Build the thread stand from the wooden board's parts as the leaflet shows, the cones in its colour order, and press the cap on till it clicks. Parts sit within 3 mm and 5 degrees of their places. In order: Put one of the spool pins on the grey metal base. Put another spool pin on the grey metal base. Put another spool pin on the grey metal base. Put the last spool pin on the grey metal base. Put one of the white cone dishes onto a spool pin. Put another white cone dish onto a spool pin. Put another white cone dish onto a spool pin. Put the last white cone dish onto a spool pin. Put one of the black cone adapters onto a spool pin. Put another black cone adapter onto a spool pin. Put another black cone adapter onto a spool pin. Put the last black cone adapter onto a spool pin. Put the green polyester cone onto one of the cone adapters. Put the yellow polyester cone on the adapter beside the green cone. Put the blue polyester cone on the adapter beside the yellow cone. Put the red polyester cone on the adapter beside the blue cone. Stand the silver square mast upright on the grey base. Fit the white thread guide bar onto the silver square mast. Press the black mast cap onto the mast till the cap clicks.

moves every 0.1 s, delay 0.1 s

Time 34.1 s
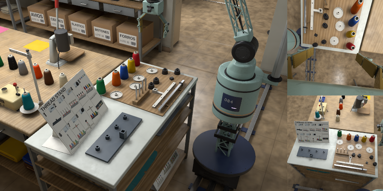C536 R516716736500600500412500548176e599559694

hold
R498501493
R496504483500501500500
R492507469
R488509457501502500500
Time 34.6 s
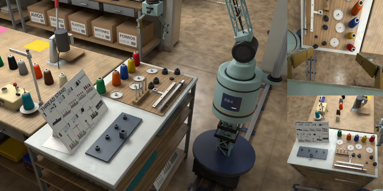C536 R514718729500600500413500549176e598559691

R487510449
R487511447500502500460
R487510448499503500460
R486510448498503500460
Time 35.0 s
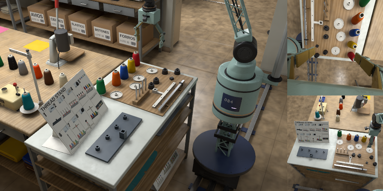C536 R508723706501600503415499553153e593560681

R487510448498503501460
R487511448498503501460
R487511447497504501460
R486510447497504501460
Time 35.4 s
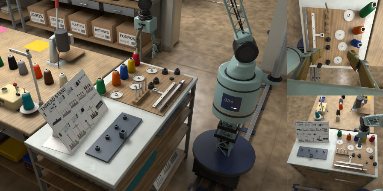C536 R502728683501600503418499558095e587562672

R487510448498504501460
R487510447497504501460
R486510447497504500465
R486509448497504501500
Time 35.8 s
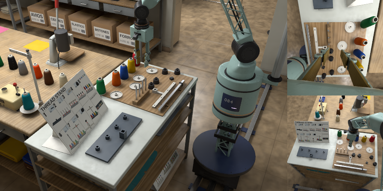C536 R496732659501600503422499563038e580565661

R487510447497504501500
R487510447497505501500
R487514452498505501500
R490521461498503501500
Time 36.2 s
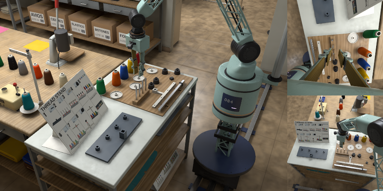C536 R491737637501600503427499568032e573570650

R493523475497502501500
R497521490
R500514499
R500507501
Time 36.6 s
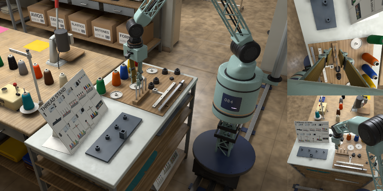C536 R489745630501600501428500569032e567574646

R500502501
hold
hold
R499502500
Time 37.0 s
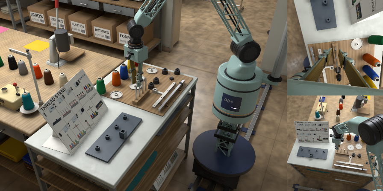C536 R489746630500600500428500569032e567574646

R499509500
R499517499
R499522499
R500524500
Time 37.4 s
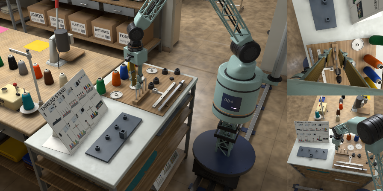C536 R489752630500600500428500569032e562577645

R500519500
R500512500
R500506500
R500503500
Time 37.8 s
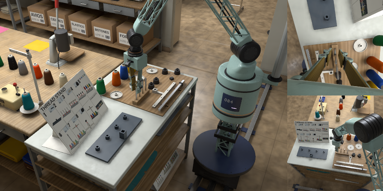C536 R488759630500600500428500569032e558580644

R501501500
hold
R500500500
hold
R500500500500500500468
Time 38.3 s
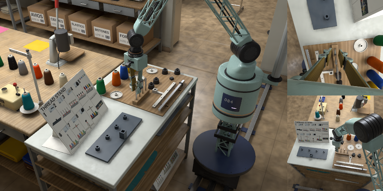C536 R489759630500600500428500569032e558580644

R500500500
hold
hold
hold
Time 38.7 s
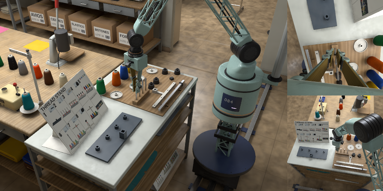C536 R489759630500600500428500569009e558580644

hold
R500498500
R500489500
R500477500
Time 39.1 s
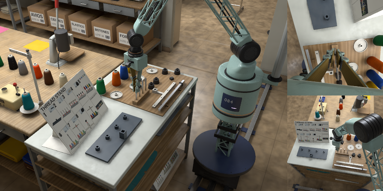C536 R488757630500600500428500569008e560579645

R500462500
R498455496
R492463481500501499500
R482479464500502499500
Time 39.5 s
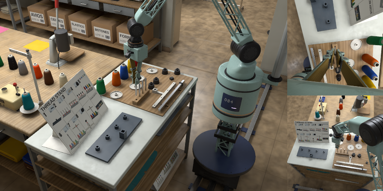C536 R487740627499600499429500570008e570572645

R477494453501503499500
R477501450500503499500
R477503450499503501500
R476503450498503501500
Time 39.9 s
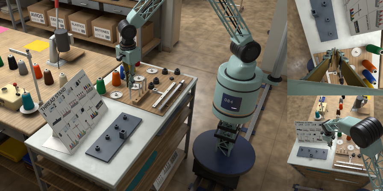C536 R477738606501600502432500573008e563579633

R476503450498503501500
R476504450498503501500
R477503450498503502500
R477502450499503502500
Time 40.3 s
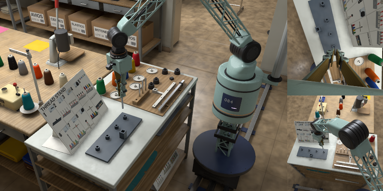C536 R467739584501600501436500577008e556588621

R476503450499503501500
R476504449498503501500
R476504450498503502500
R477503450498503502500
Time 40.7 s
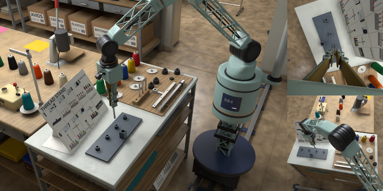C536 R457739562501600502439500580008e549600609

R477504450498503502500
R476503450498503502500
R476503449498503501500
R476505451499503501500
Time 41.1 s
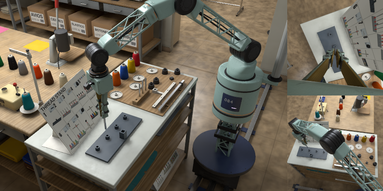C536 R446740540501600501443500582008e541616596

R480514458499502502500
R485521467498502502500
R491522481
R496518493
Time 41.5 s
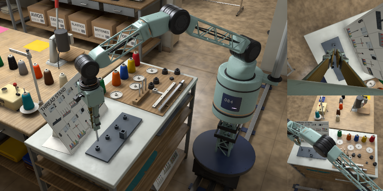C536 R440747526501600501446499584008e535633587

R500511500
R500506501
hold
R500501500
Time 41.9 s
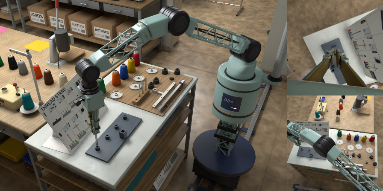C536 R440750526500600500446500584008e535632587

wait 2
R500504499
R500508499
R500510500
R500507500
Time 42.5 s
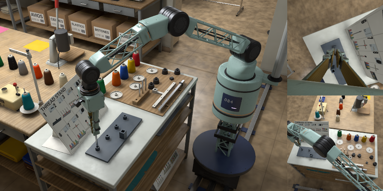C536 R440752526500600500446500584008e535634587

R500503500
hold
hold
R500504500
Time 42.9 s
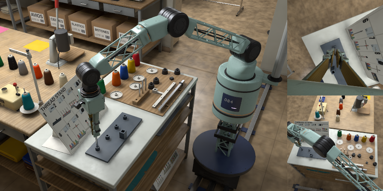C536 R440753526500600500446500584008e535634587

R500509500
R500510500
R500508500
R500505500
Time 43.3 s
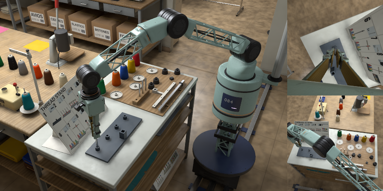C536 R440757526500600500446500584008e534636586

R500503500
R500502500
hold
hold
R500502500500500500519
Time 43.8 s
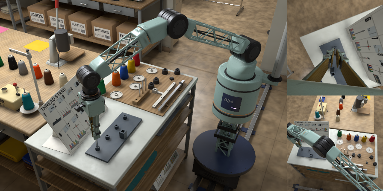C536 R440758526500600500446500584008e534636586

hold
hold
hold
hold
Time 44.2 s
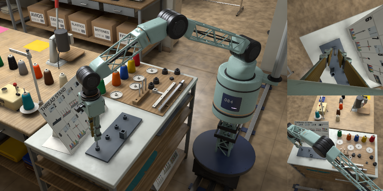C536 R440758526500600500446500584027e534636586

hold
hold
hold
R500490500
R500478501
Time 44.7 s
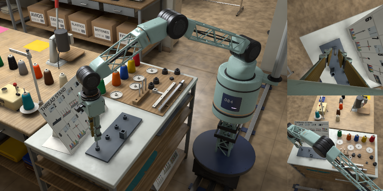C536 R440758526500600500446500584028e534635586

R502463505
R505459511
R513470525500499500500
R519487539501497499500
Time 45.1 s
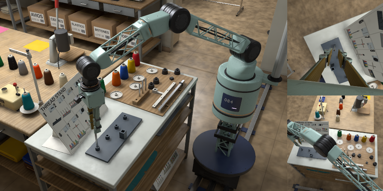C536 R441743529499600499446500584028e539623592

R522496547501497499500
R522497548500497499500
R523496548500497499500
R522497547501497499504
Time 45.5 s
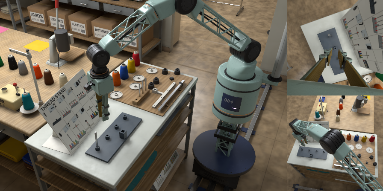C536 R451741550499600499442500581028e547604605

R523498547502497498500
R523498547502498498500
R522498547502498498500
R522497547502497498500
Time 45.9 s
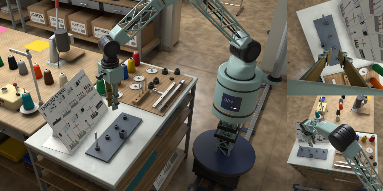C536 R461740571499600499439500579032e554592617

R522498547502497499500
R522498548502497499500
R522498547501497498500
R522498547501497498500
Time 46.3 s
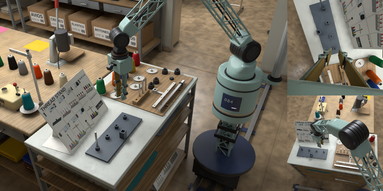C536 R471739592498600499435500576032e561582629

R522498547502497498500
R522498547
R521498548502498499500
R522498548502497499500
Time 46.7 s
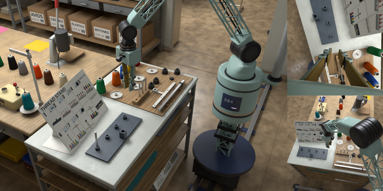C536 R481738613499600499432500573032e568574640

R523498547502497499500
R521500546502497498500
R518508538502498498500
R513517528502498499500
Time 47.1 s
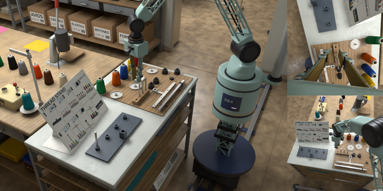C536 R491738633499600498429500570032e573569650

R506519514502499499500
R501515505
R499510500
R499505499
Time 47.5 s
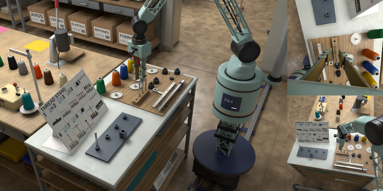C536 R494745639500600499428500569032e570571651

hold
R500501500
hold
R500500500
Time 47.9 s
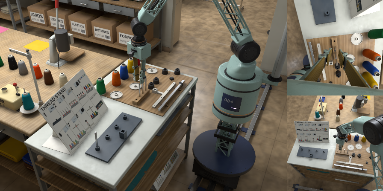C536 R494746639500600500428500569032e569572651

R500501500
R500508500
R500516500
R499523500
R500524500
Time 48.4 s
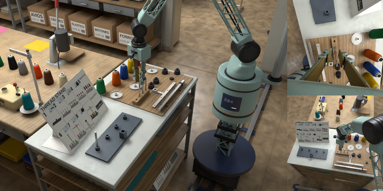C536 R494751638500600500428500569032e565575650

R500518500
R501511500
R500506500
R500504500
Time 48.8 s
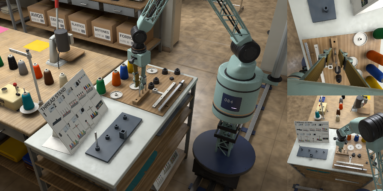C536 R494758638500600500428500569032e561578649

hold
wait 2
R500500500500500500468
hold
hold
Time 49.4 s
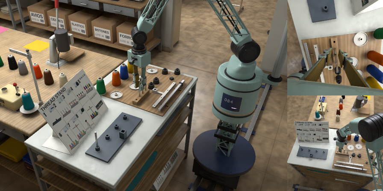C536 R494759638500600500428500569032e561578649

hold
hold
hold
hold
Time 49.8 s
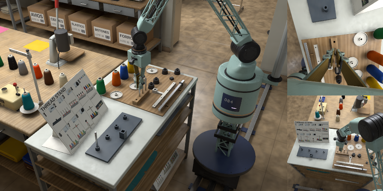C536 R494759638500600500428500569008e561578649

hold
R500494500
R500484500
R500469500
R500457499
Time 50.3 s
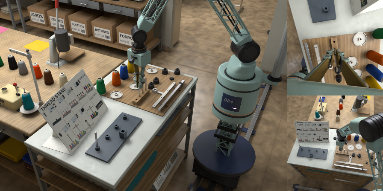C536 R494754638500600500428500569008e566574650

R496458489500501499500
R487471473500502499500
R480487460501503498500
R477497452500503499500
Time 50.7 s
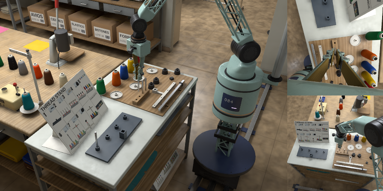C536 R490738631500600500430500571008e571571646

R476502450499503500500
R476503450498503501500
R476503450498503501500
R477503451498503501500
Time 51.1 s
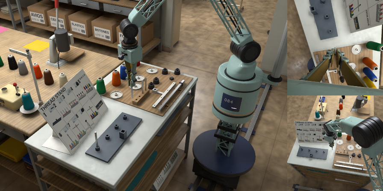C536 R480738609502600501433500574008e564578634

R477503451498504502500
R477503450498504502500
R477503450499503501500
R476504450499503501500
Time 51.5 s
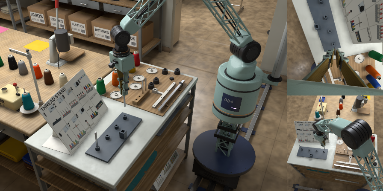C536 R470739588501600501438500578008e557587622

R476504450498503501500
R477503450498504502500
R477503450498504502500
R477503451498503502500
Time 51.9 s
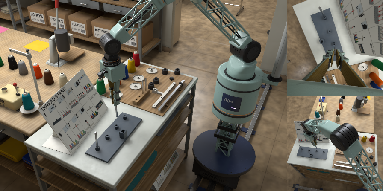C536 R460740566502600502442500582008e550599610

R478508455498503501500
R482517463499503501500
R488522475
R495520489
